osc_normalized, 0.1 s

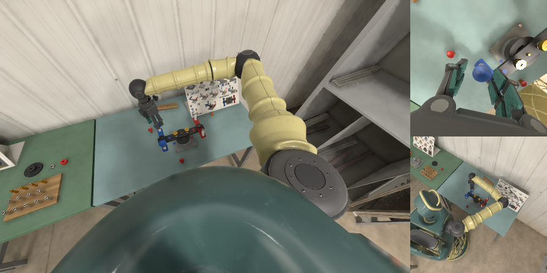R 697 -71 181, 0 0 -100, -94 -34 0, 56. Base. Head -33 57. Camera 108 -40 805, 46 -30 -83, -54 -84 0

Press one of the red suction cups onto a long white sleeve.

[0.125, 0.057, 0.010, 0.002, -0.001, -0.050, 0.16, 0.000, 0.000, 0.000, 0.000, 0.000]
